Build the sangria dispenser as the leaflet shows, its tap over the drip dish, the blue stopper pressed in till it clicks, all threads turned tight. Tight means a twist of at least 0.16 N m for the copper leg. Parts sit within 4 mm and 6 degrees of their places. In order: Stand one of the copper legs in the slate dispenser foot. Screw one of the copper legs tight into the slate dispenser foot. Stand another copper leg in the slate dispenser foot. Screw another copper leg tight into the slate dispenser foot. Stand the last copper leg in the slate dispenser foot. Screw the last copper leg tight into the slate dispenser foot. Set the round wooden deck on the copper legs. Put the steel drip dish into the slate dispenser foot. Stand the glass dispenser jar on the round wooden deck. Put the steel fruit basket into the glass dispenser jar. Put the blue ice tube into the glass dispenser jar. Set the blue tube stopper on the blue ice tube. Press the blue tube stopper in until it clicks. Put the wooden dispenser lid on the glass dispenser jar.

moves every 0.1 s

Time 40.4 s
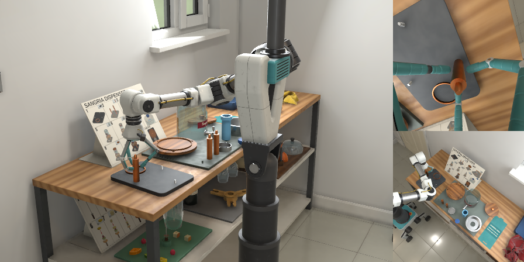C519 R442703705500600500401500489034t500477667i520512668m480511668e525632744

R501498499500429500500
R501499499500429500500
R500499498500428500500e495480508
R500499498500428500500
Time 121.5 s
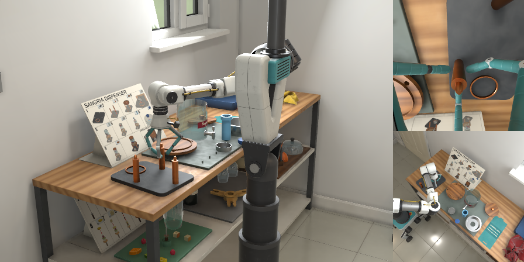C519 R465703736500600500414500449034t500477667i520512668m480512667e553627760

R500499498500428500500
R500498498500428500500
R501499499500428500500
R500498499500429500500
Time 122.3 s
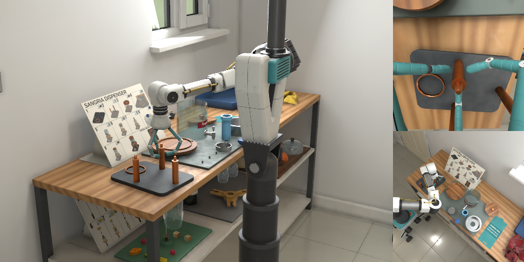C519 R465703736500600500557500418034t500477667i520512668m480512667e552619763

R501499498500433500500
R500498499500442500500
R501498499500458500500
R500498499500475500500
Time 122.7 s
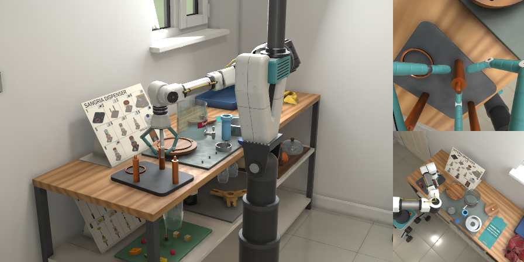C519 R465703736500600500594500466034t500477667i520512668m480512667e551616764

R501499499
hold
hold
hold
Rt500503500i498498500m502499500
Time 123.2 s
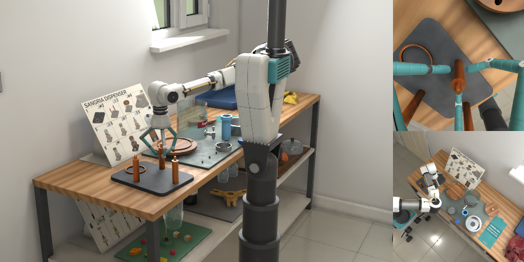C519 R465703736500600500596500472034t500477667i520512668m480512667e551616764

Rt500505500i496497500m504497500
Rt500505500i496498500
Rt500505500i496498500m504498500
Rt500505500i496498500m504498500
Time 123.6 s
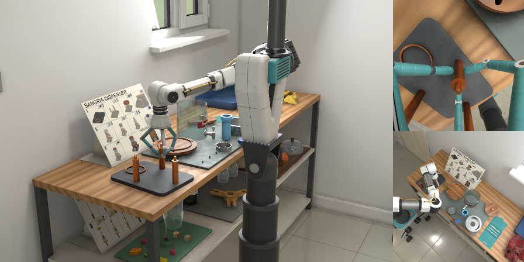C519 R465703736500600500596500472022t500483668i515509668m484509668e551616764

Rt500503498i497498498m503498498
Rt500508494i491495494m510494494
Rt500513491i485491490m515491490
R500499498500504500500i485491491m516491490
R501498498501523500500i485491491
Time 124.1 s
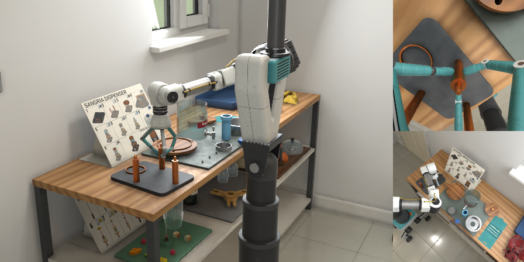C519 R465703736500600500596499471019t500485666i514508666m485508666e551616764

R501498498501545501500t500510494i488493493m513492492e503503500
R501498499501561501500i487494493
R501498499500569501500m512491493
R500498499500571500500t500512493i484493491m514490491
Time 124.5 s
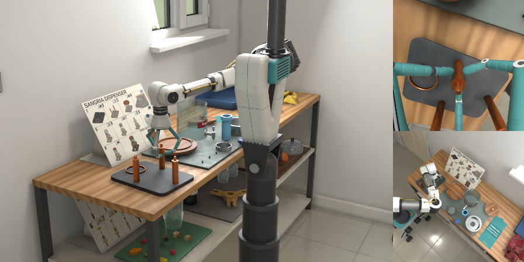C519 R465703736500600500571500430019t500484666i514507666m486509666e552618764

R500498499500572500500t500514492i483492490m516489490
R500498499500572500500t500515491i481491489m518488488
R500498499500572500500
R500498499501571500500
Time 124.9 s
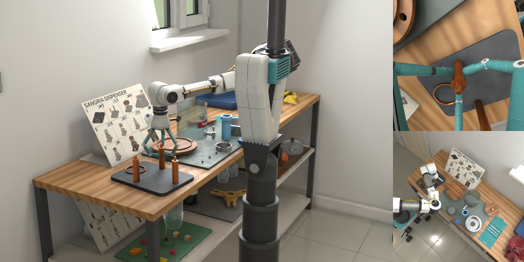C519 R465703736500600500487500401019t500485666i515507666m486509666e553622762

R500498499501571500500e503510496
R500498499501572500500
R501498499500572500500
R501498499500572500500
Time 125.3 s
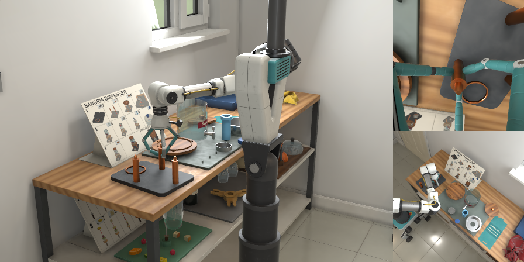C519 R465703736500600500419500442019t500485666i515507666m487509666e553626761

R500498499500572500500i480492489m517487489
R500498499501572500500
R500498499501572500500e502512494
R501498499501571500500
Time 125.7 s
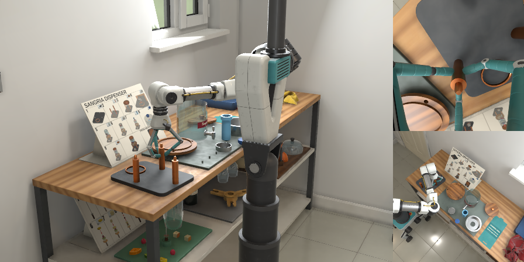C519 R465703736500600500402500520019t500485666i515507666m486509666e554631758

R501498499500571500500
R500498499500572500500t500514492i480493489m516487488
R501498499500572500500
R501498499500572500500
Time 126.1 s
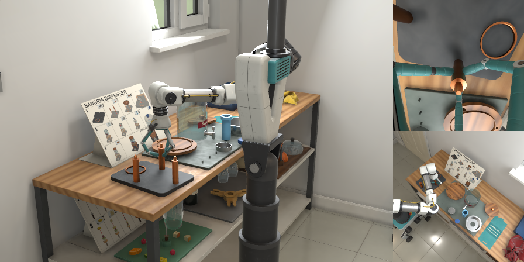C519 R465703736500600500447500585019t500485666i515507666m486509666e555636755

R501498499500570500500t500512494i482495491m514487490e501516490
R500498499500563500500t500513493i480495490m514486489
R500498499500552500500t500514492i478495488m514485488
R500498499500534500500i478497488m514484488
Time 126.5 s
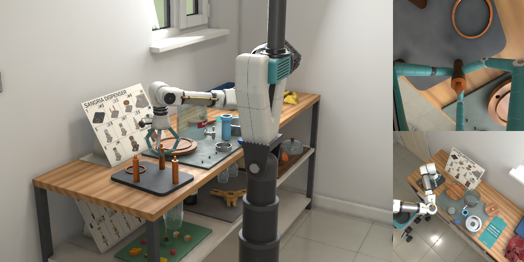C519 R465703736500600500517500599020t500484666i517504666m489512666e555642752

R500498499500518500500i477499488m513481488
Ri477501489m512479488
hold
Rt500513493i477503489m511478488
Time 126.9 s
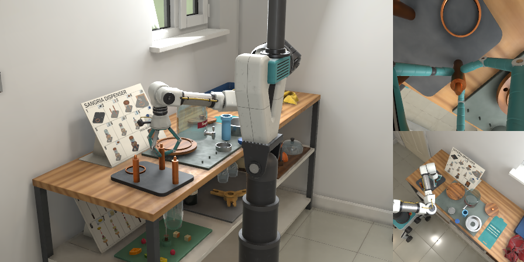C519 R465703736500600501532499595020t500485666i516502666m488513666e555643751

hold
Rt500507497i490499496m508491495
Rt500500499i500500501m501500500
Rt500499500i501500500m499500500
R501498499t500499500i501501500m498501500
Rt500498500i502502500m497501500
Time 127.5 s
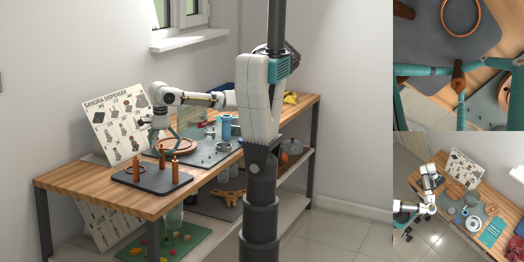C519 R465703736500600500532500595024t500482666i518502667m487514667e555643751

Rt500498500i502502500m497501500
Rt500491500i507507500m492502500
Rt500486508i510511506m487503507
Rt500484522i513512521m484505522
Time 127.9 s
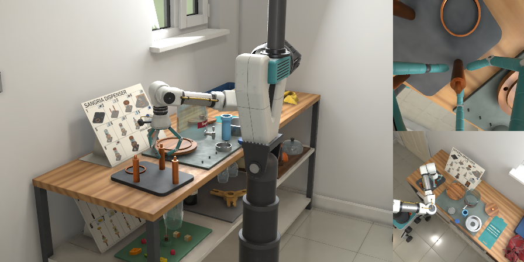C519 R465703736500600500532500595048t500469673i527512672m475517673e555643751

Rt500488529i514511531m490503528
Rt500490519i512509521m486506521
Rt500483509i512508509m485507510
Rt500481503i512508502m484508503
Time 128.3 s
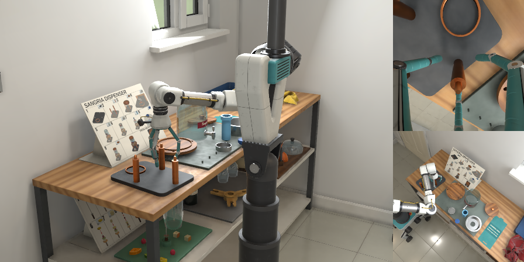C519 R465703736500600500532500595092t500448699i546526699m455526699e555643751

Rt500481501i514509500m485508500
Rt500483500i514509500m485508500
Rt500484500i515509500m485508500
Rt500484500i515508500m486508500
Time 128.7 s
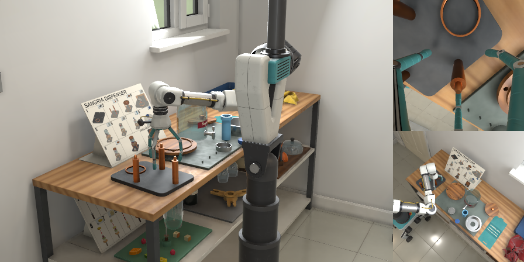C519 R465703736500600500532500595132t500427700i562536700m437536700e555643751

Rt500484500i514508500m486508500
Rt500484500i514508500m486509500
Rt500488500i511507500m489507500
hold
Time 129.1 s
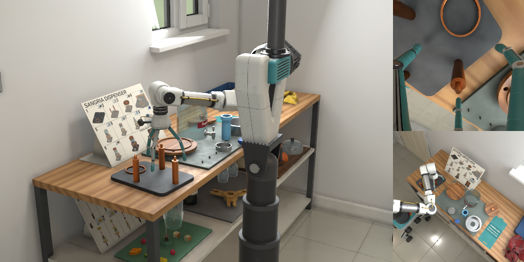C519 R465703736500600500532500595175t500404700i583548700m417548700e555643751

hold
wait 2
R501492499
R501481499
R500465499e496481512
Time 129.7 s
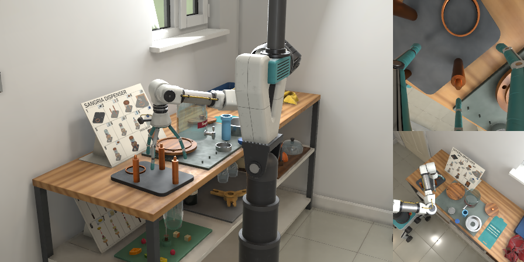C519 R465700736500600500532500595175t500403700i584549700m417548700e555643751

R500448499e494463523
R502439506500502500500e496447531
R505437518500506500500e501444531
R508446534499512499500e509454525
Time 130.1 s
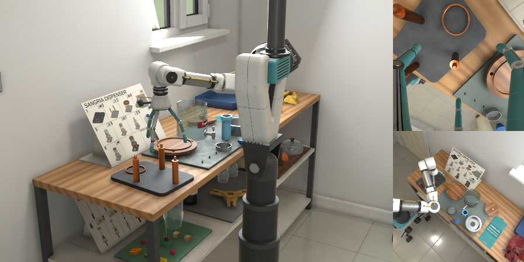C519 R466681739499600501536499593175t500403700i584549700m417548700e553629759

R510458549499516499500e515467518
R512470560499519500500e519476514
R513477565500520500500
R514480567500521500500
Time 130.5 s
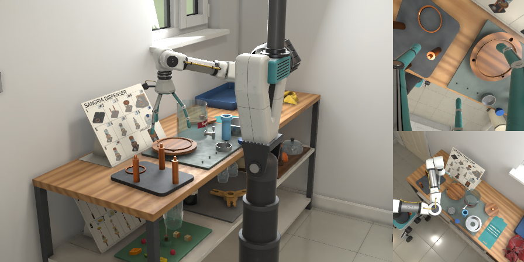C519 R469671759500600500554500584175t500403700i584549700m417548700e558619765

R513480568500521500500
R513481567500521500500
R513481567501521500500
R512484560501519500500
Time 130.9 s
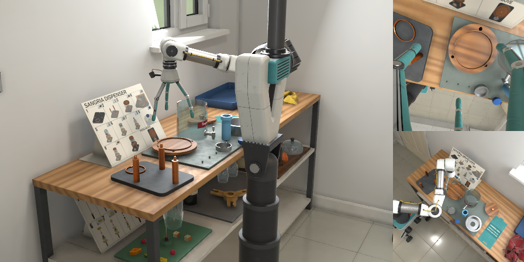C519 R473665782500600499573501568175t500403700i584549700m417548700e562614767

R510489550501516500500
R508494534501511500500
R504497518
R502498506501503500500
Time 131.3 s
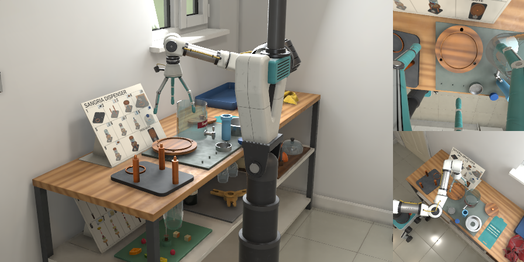C519 R476664793500600500581500559175t500403700i584549700m417548700e562612768

hold
hold
hold
Rt500499499i501500499m499501499
Rt500491495i508504495m492504495
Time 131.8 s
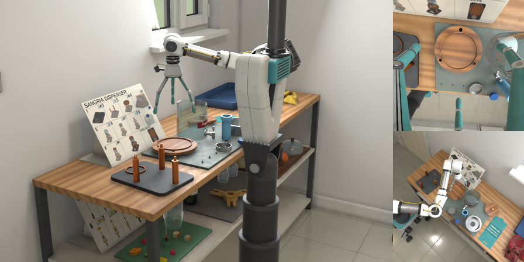C519 R476664793500600500581500558175t500402699i584549699m416549699e562612768

Rt500481490i516509489m484509489
Rt500477487i520512486m480511486
Rt500483489i516509488m484509488
hold
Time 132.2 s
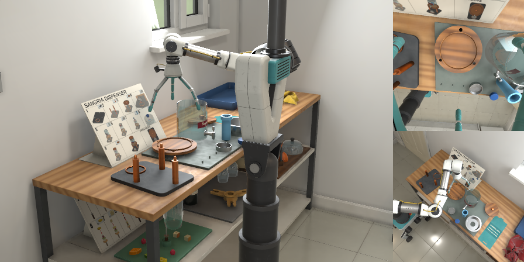C519 R476664793500600500581500558175t500377684i606561684m394561684e562612768

hold
R501498499
hold
R500503499t500506502i495497502m505497502
R500513499t500509505i488493507m512493507e501501500
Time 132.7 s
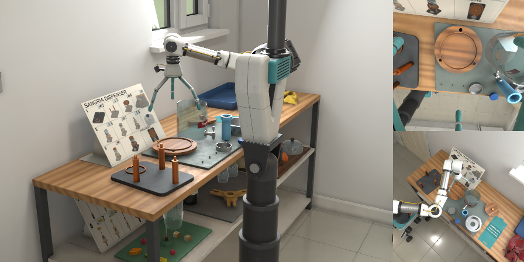C519 R476664794500600500581500558175t500380685i604560684m396560684e562612768

R500526498t500501500i499500500m501500500
R500538499t500505502i494497503m506497503
R501547498t500499499i503502498m497502498
R500551498m498501499
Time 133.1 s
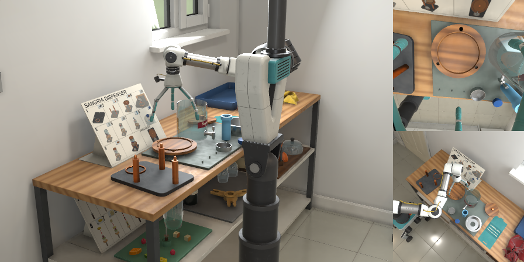C519 R476675794500600500581500558175t500384686i599558686m401558687e563615767

R500549499
R500546498i501500499
R501542499
R501539498
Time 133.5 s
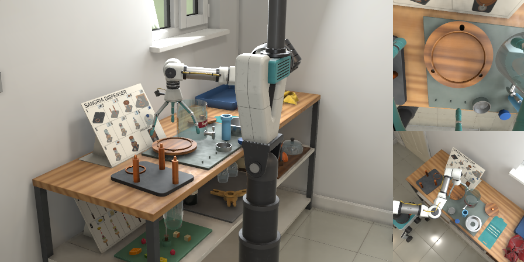C519 R475693794500600500581500558175t500381685i603559684m397559685e563621765

R501537499
R501536498
R500534498e497511495
R500532498e497509495
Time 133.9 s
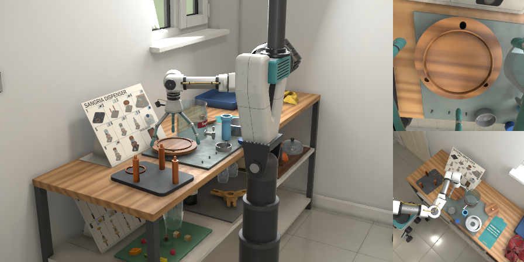C519 R475705794500600500581500558175t500381685i603559684m397559685e562626763

R501524499
hold
hold
hold
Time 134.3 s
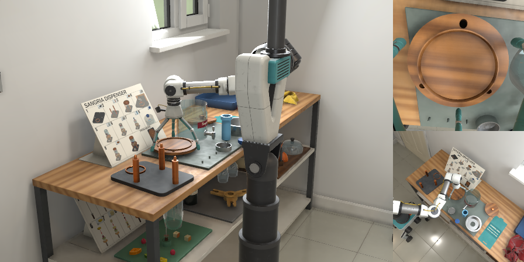C519 R476710794500600500581500558175t500381685i603559684m397559685e562627762

hold
Rt500503501i497499502m504497503
Rt500508506i492496507m509495508
Rt500512508i489494509m512493509
Rt500508505i490494508m505497504
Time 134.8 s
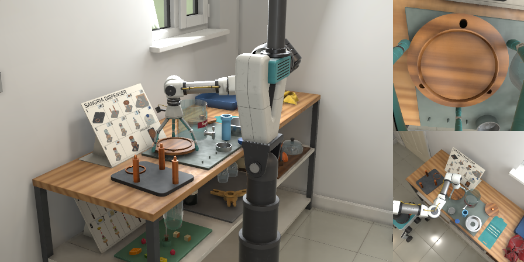C519 R476710794500600500581500558175t500389691i596555691m405555692e562627762

R500499499t500501500i496497503
Rt500506502i495497501m507496503
Rt500514505i487492505m517490507
Rt500521508i478487508m526485510
R501497499t500521508i477487509m527484510
R501488499
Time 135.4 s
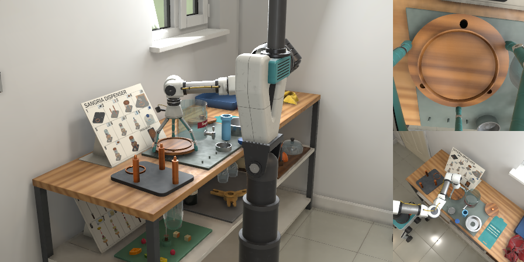C519 R475710794500600500581500558175t500391691i593554692m407554693e562627762

R501476499m525484509
R500457498i476486509
R500441498
R500430498
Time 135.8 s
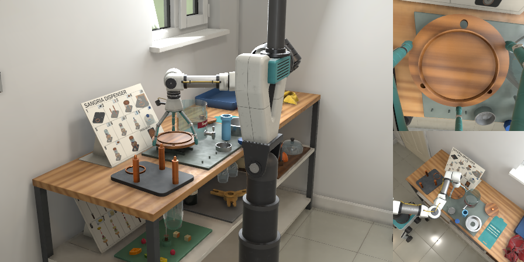C519 R476700794500600500581500558175t500392692i593554692m408554693e563624764

R500427498
R500426498e497474509
R500428496500499500500e495475508
R499438486500496500500e497480506
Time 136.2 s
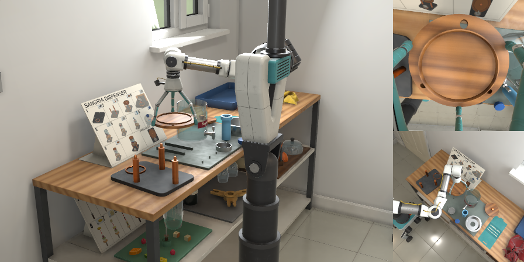C519 R475676794500600500581500558175t500392692i593554692m408554693e563616767

R497452473500491500500e496487504
R494474455500485499500e497496501
R491492441500481499500e496504498
R489505433500478499500e495510496
